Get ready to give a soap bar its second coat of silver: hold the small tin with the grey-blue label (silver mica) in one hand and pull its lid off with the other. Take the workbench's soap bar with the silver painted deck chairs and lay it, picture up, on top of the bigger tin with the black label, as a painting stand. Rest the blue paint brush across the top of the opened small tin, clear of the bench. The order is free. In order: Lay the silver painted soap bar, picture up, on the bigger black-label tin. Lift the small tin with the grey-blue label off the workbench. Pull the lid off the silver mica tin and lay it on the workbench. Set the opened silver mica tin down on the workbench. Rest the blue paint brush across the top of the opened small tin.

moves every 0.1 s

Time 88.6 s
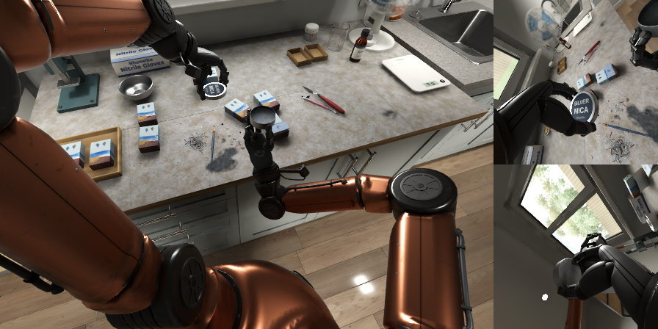C555 R508592340500400501453500588046t512509605i520568605m506568605r491536547e578600296 L477597372500600499434499424054t513494605i520427605m505429606r491463546e443527283

L468534532500496500500t500481498m501507498
L468534532500496500500t500482498
L468533532501496500500
L469532531501496500500m500507499
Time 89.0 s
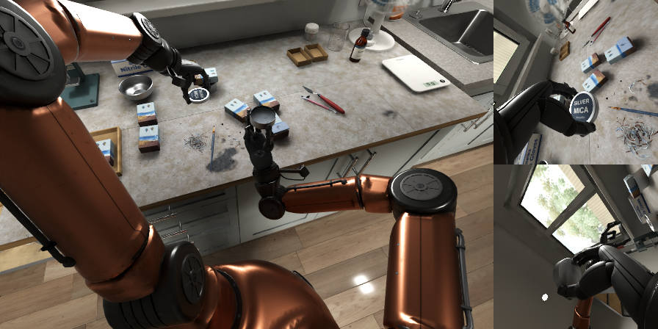C555 R508592340500400501453500588046t512509605i520568605m506568605r491536547e578600296 L463611386500600500439500421054t513494604i520427605m506429605r491463546e441534298

L469533531500496500500
Rt502517498i498491499m500493499 L469533532500496501500
L469533532501496501500
L471534529501496500500
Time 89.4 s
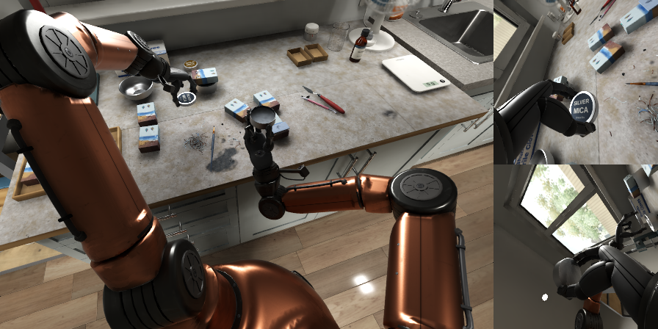C555 R508592340500400501453500588046t512509605i520568605m506568605r491536547e578600296 L449626399499600500444499417054t512494604i520427605m505429605r491463546e437545312

L475535524500496500500
L485533515
L495529506
L499522501
